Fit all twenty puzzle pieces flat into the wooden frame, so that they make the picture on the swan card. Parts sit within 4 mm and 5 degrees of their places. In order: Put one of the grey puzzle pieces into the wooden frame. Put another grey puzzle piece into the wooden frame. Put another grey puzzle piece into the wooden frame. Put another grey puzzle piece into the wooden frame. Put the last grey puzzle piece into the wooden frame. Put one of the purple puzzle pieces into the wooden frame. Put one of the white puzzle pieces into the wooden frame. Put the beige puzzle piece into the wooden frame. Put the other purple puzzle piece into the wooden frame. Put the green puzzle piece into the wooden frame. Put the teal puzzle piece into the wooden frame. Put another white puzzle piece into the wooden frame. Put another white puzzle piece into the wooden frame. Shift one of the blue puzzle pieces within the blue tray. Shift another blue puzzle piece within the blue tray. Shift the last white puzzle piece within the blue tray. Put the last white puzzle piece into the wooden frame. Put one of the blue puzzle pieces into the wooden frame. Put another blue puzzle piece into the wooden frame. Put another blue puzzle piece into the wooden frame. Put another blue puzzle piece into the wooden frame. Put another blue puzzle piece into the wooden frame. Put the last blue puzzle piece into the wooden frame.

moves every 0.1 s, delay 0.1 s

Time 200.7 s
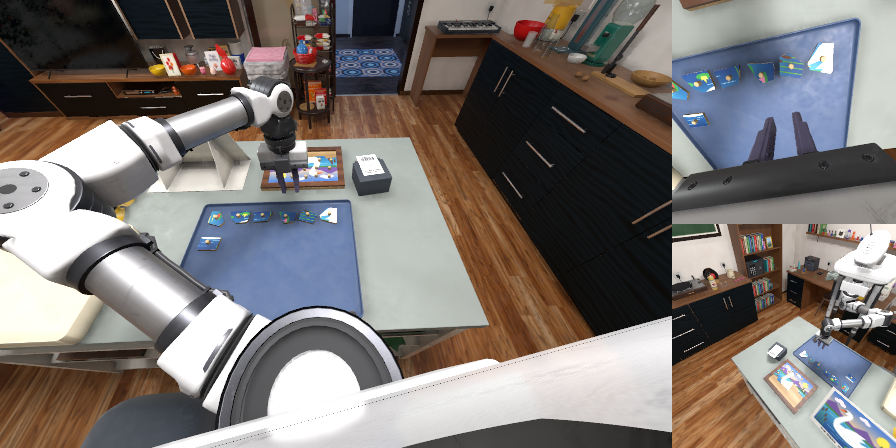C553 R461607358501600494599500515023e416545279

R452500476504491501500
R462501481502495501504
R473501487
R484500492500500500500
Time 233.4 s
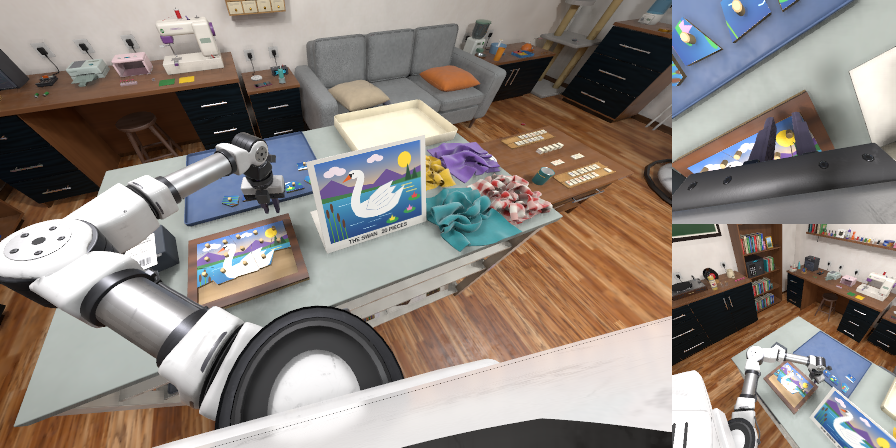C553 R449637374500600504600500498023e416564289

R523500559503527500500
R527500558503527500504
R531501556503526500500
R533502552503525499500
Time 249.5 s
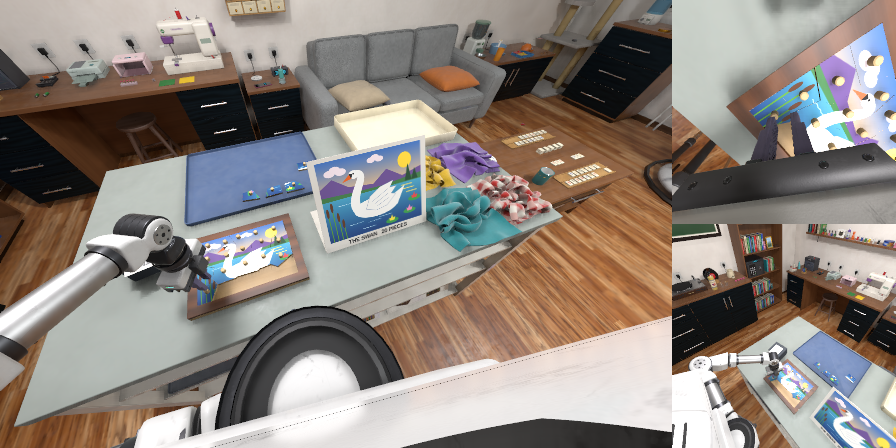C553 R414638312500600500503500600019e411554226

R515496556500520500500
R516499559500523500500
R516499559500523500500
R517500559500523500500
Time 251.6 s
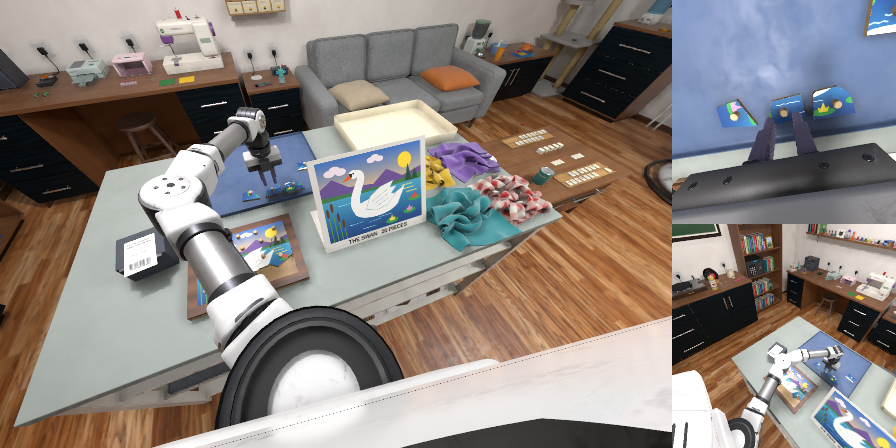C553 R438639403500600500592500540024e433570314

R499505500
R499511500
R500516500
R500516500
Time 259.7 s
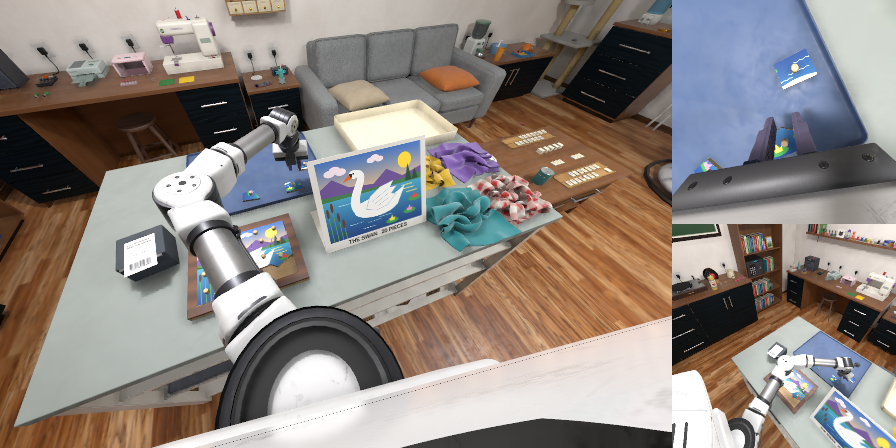C553 R461637427497594533600500509027e444573323

R509504533503501500497
R504504521
R501503509
R499501503
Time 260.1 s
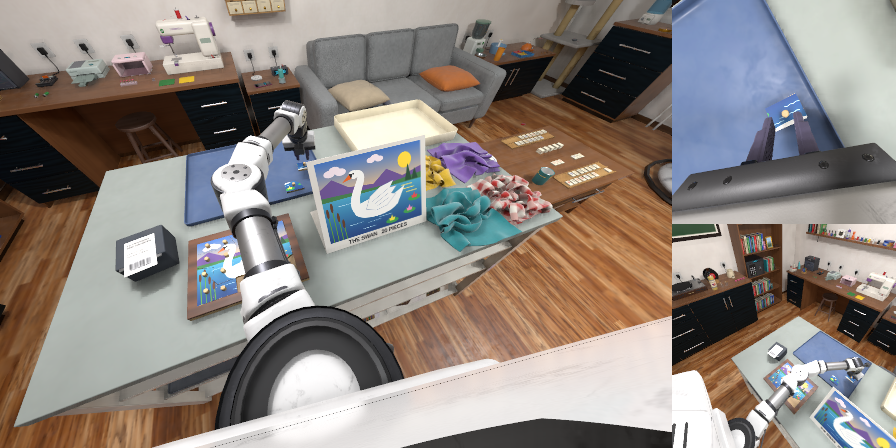C553 R464639440498593536600500508024e455576330

hold
R499500500
hold
hold
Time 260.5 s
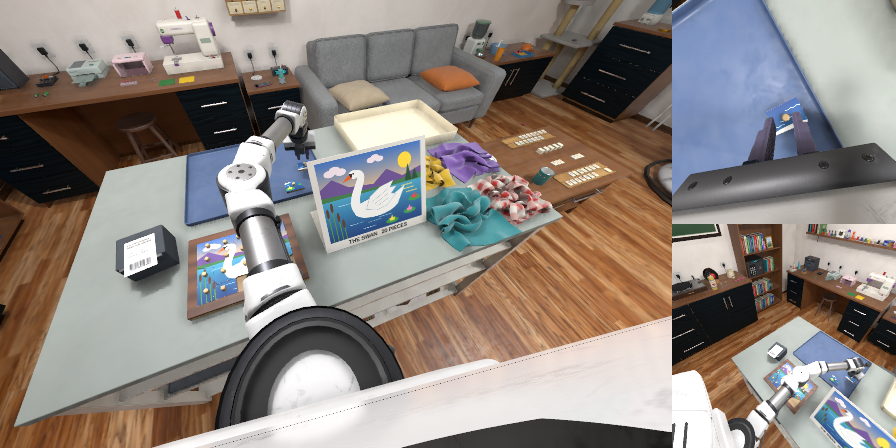C553 R464639440497593536600500508024e455576330

R500501500
R500505501
R500510501
R501514501
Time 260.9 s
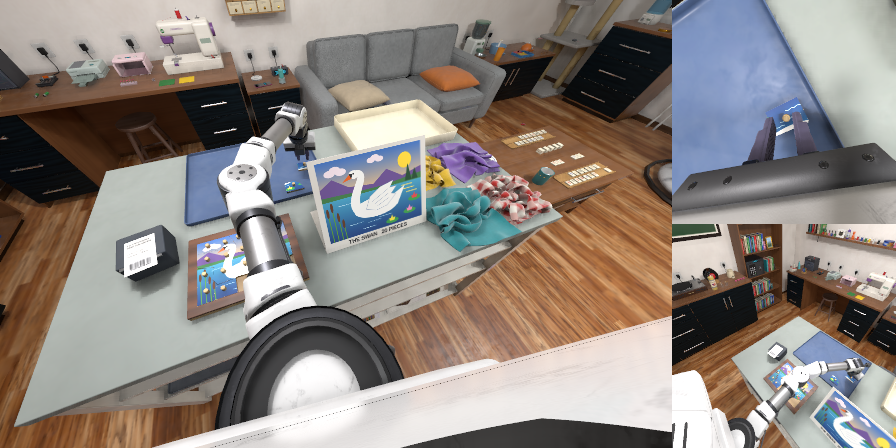C553 R464641440497593536600500508024e456578330

R501516501
R500513501
R500508500500500500476
R500504500
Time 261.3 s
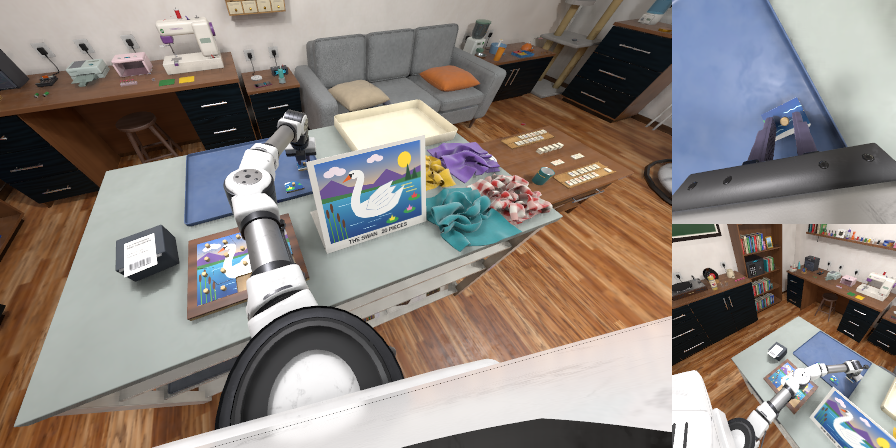C553 R464646441497593536600500508024e457580330

hold
hold
hold
hold
R500499499
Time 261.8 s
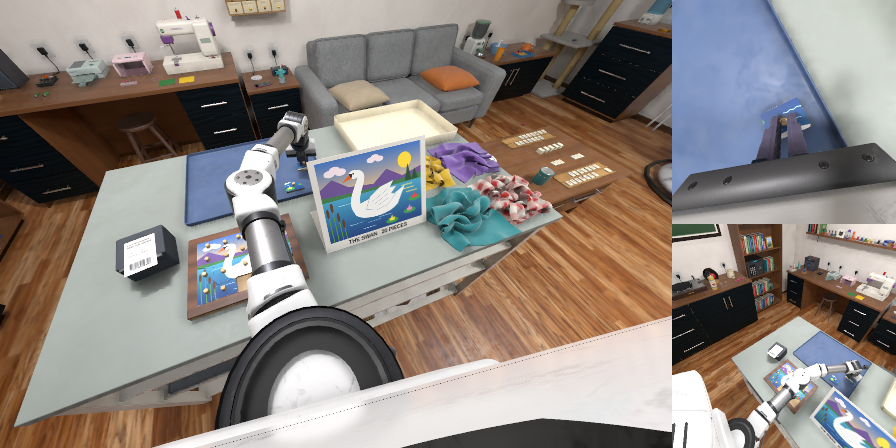C553 R464647441497593536600500508010e457581331

R500492499
R499483497500501501500
R496478483500507500500
R492479466500515500500
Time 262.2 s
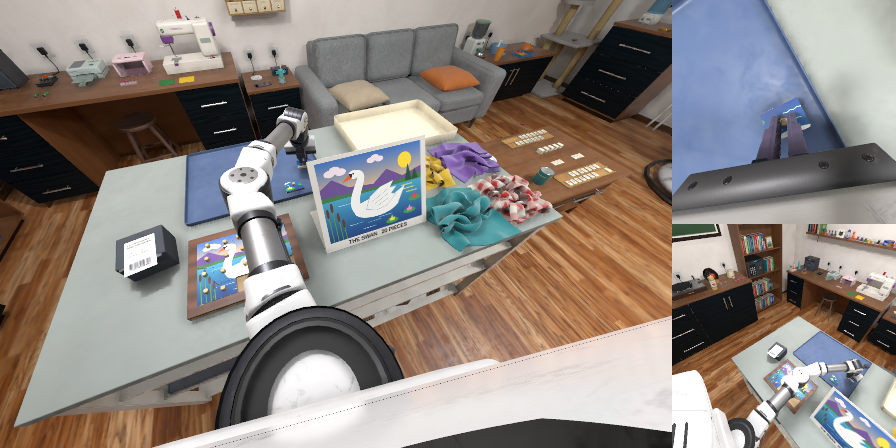C553 R464641437498593536600501504010e451577328

R489487455500525499500
R489494451499533499500
R489499450499537500500
R490500450499538500500
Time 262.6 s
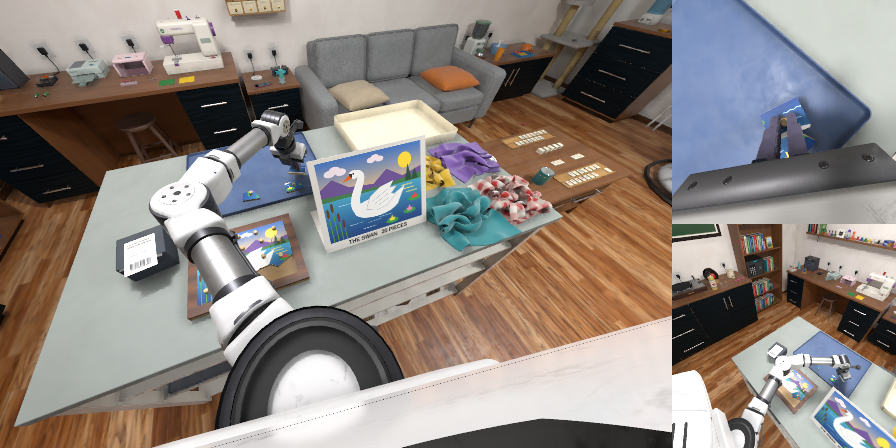C553 R459637417514593534592501460010e430576310

R489501450499538499500
R489500450499539499500
R489500450499539499500
R489500450499538500500
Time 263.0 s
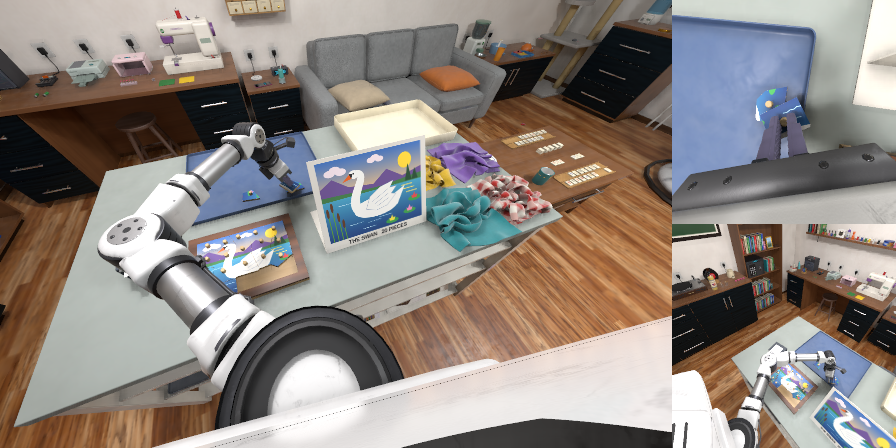C553 R455637395530593520555501417010e419579296

R489500450499538500500
R490501450499538499500
R490501450499539499500
R489500450500539500500
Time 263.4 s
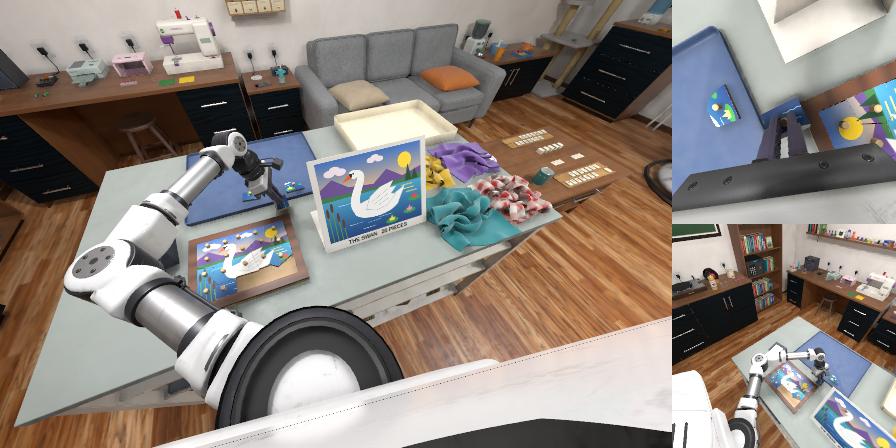C553 R451637374536593501502500400010e413581285

R489500450500538500500
R489500450499538500500
R489500450499538500500
R488500450499538500500
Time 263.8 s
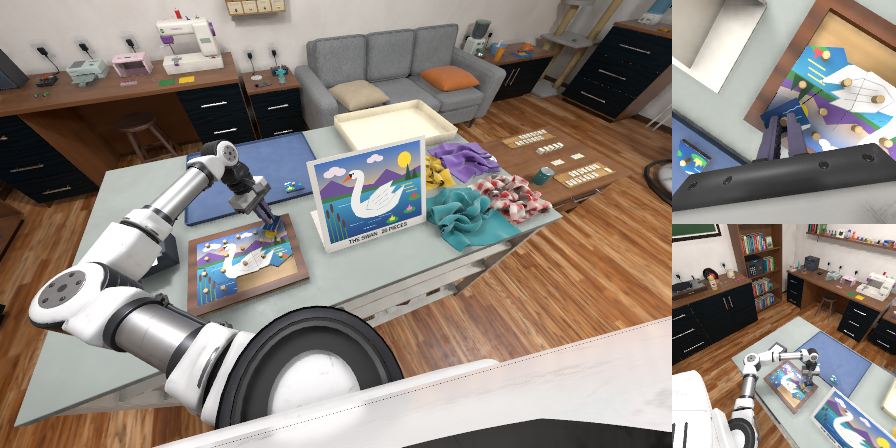C553 R446637352531593482448501415010e410581275

R488500450499539500500
R489500450499539500500e494483477
R489500450499538500500
R489501450499536500500e496469473
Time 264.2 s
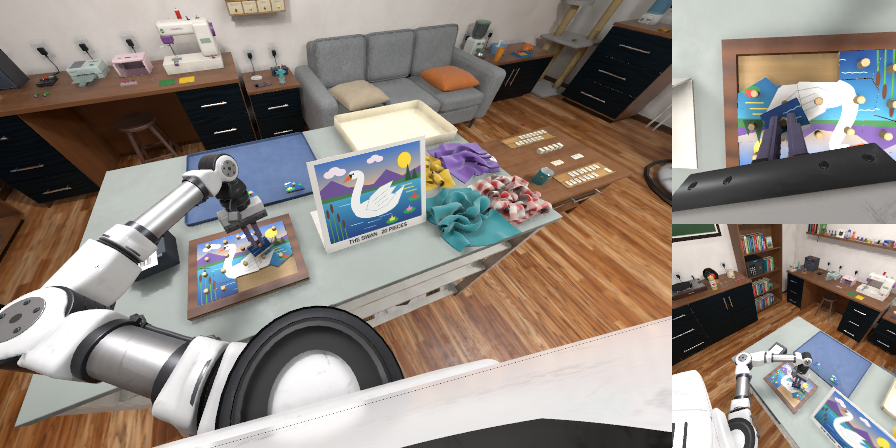C553 R441638330515593468410500457010e407576264

R490504453499529500500e497471470
R491505459500520500500e498488468
R494508472500510500500e499501477
R497511486e499503487
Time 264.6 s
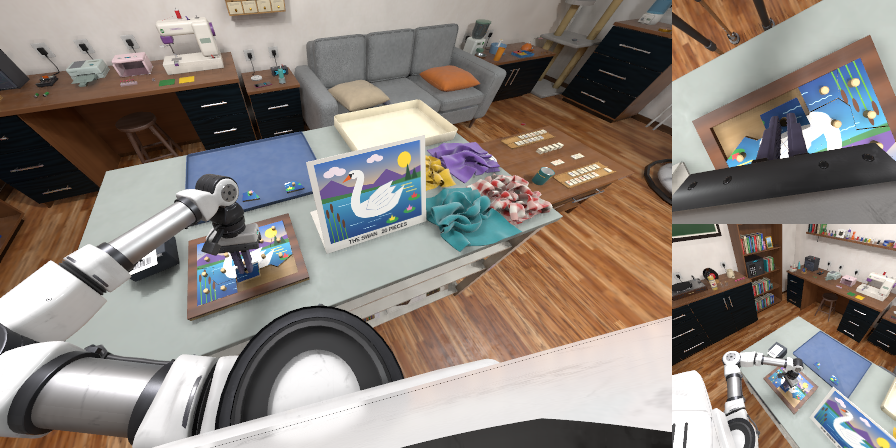C553 R438640313505593465401500487010e406569251

R499508495
hold
hold
hold
R500501500
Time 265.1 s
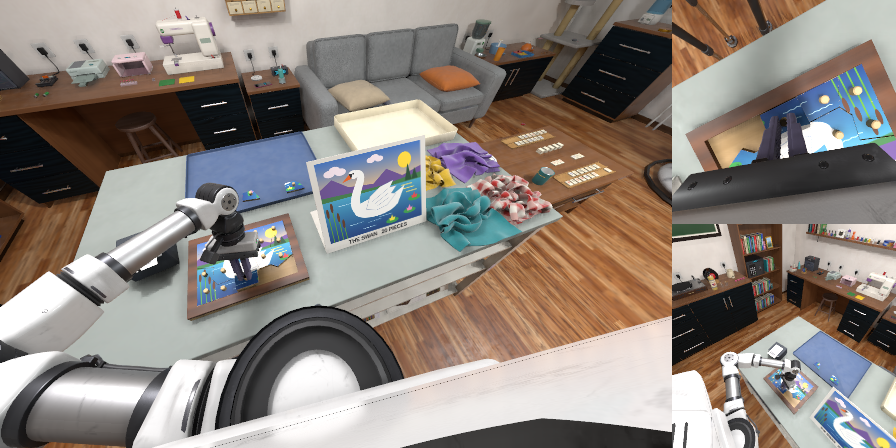C553 R438641312504593464401500487010e406569250

R500502499
R500502499
R500503500500501500500
R500503500
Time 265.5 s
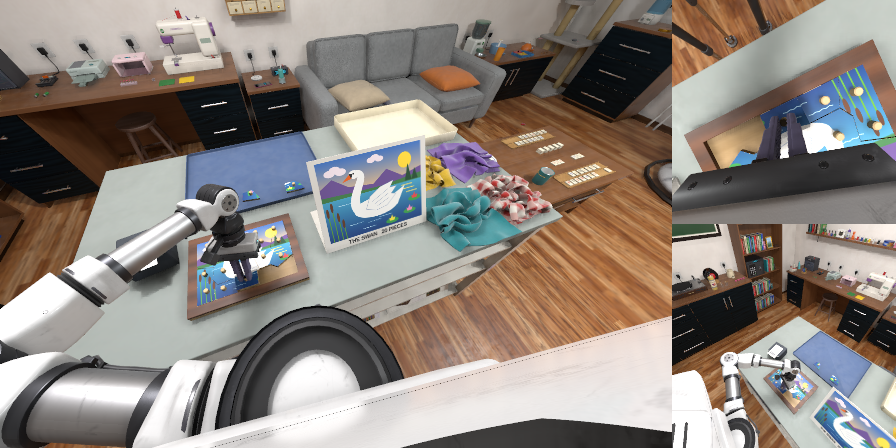C553 R438642312504593464401500488010e406570250

R500503500
R499503500
R499504500
R499504500
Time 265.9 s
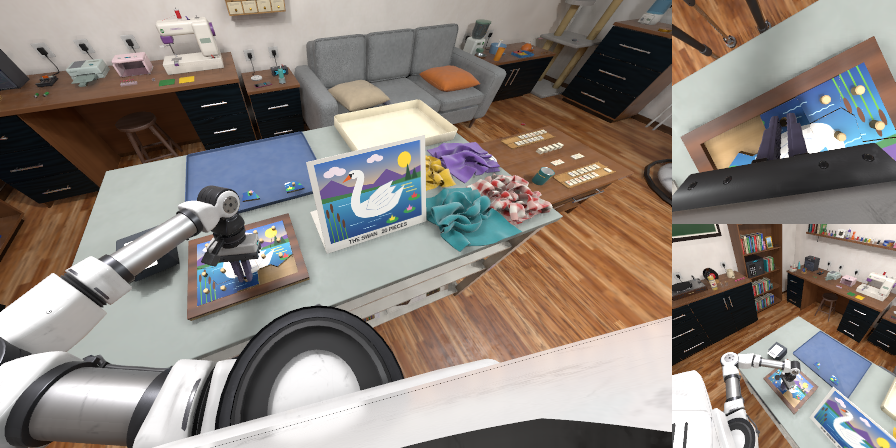C553 R437644312504593464401500488010e406571250

R500503499
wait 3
R499500500500500500514
R499500500500500500509
hold
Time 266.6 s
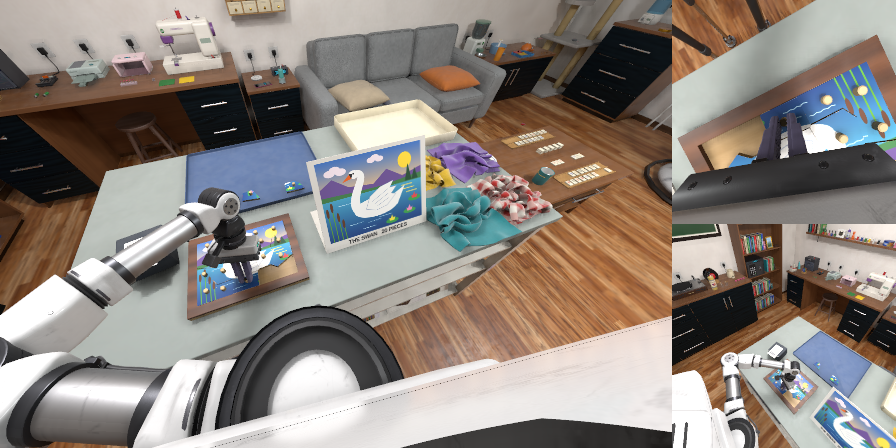C553 R437645311504593464401500488010e406571250

hold
hold
hold
R500496501
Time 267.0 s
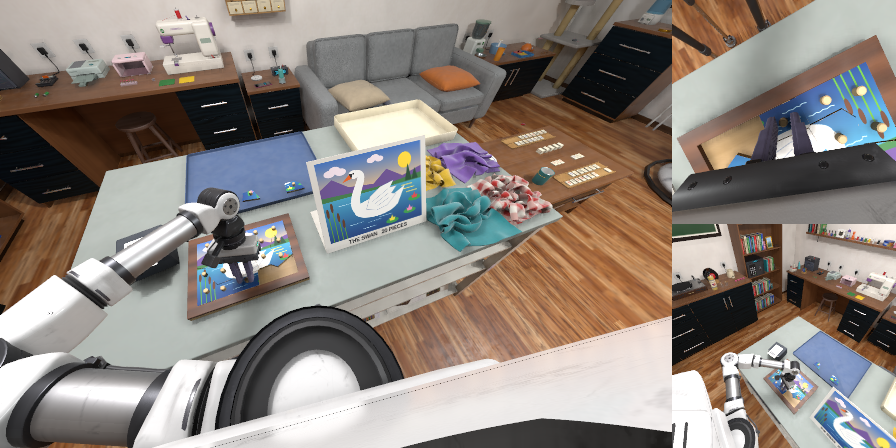C553 R437645311504593464401500488019e406571250

R500488503
R499483513501496500500
R496484530502490500500
R495489546503481501504
